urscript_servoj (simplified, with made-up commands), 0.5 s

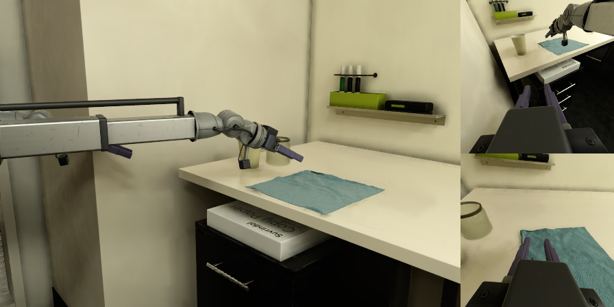R joints 16 186 186 8 -28 -9, 1000 -420 813, 87 -18 -46, -20 -98 0, 29. L joints -27 15 15 0 -24 1, 629 -124 828, 82 -41 -40, -45 -89 0, 28. Torso joints 435. Camera 149 -1140 1068, 63 74 -22, 76 -65 0
right: servoj([0.2723, 0.186, 0.186, 0.1357, -0.4871, -0.1517])
right: rq_move(162)
left: servoj([-0.4703, 0.015, 0.015, -0.0073, -0.4134, 0.0096])
left: rq_move(165)
set_torso([0.435])

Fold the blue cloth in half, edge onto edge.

right: servoj([0.3585, 0.161, 0.161, -0.1197, -0.4687, 0.1346])
right: rq_move(159)
left: servoj([-0.4827, 0.031, 0.031, 0.0239, -0.4479, -0.0229])
left: rq_move(159)
